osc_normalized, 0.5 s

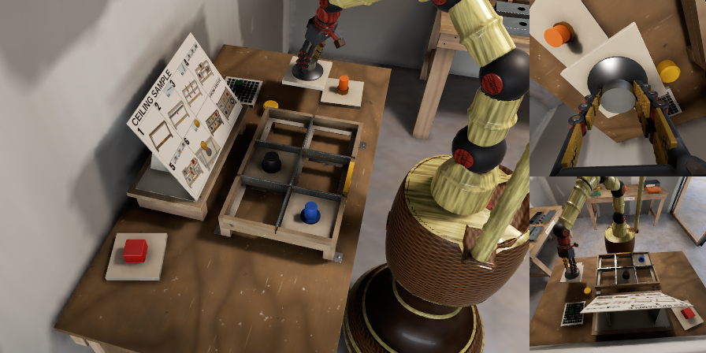R 564 -380 995, 26 -17 -95, 49 87 -2, 53. Base. Camera 281 985 1978, 21 -63 -75, -96 -29 -2

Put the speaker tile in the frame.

[-0.337, 0.617, -0.005, -0.020, 0.021, 0.003, 0.34, 0.000, 0.000, 0.000]
